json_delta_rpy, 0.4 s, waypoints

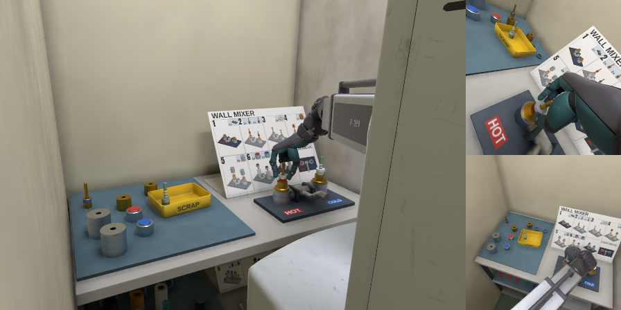R 638 -166 105, 0 0 -100, 85 53 0, 24, tips 14 28 122, 23 68 123, 6 67 124, -9 29 70, -17 31 61. Base. Camera -147 353 433, 88 -39 -28, -40 -92 2

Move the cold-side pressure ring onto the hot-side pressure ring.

{"arm": {"position": {"x": -0.8, "y": -0.7, "z": 17.8}, "grip": 0.37, "thumb": {"thumb_x": 0.0, "thumb_y": -5.7, "thumb_z": 0.0}, "index": {"index_x": 0.0, "index_y": 4.0, "index_z": 0.0}, "middle": {"middle_x": 0.0, "middle_y": 5.9, "middle_z": -0.9}, "ring": {"ring_x": 0.4, "ring_y": 1.1, "ring_z": 2.8}, "little": {"little_x": 0.0, "little_y": 0.0, "little_z": 2.0}}}
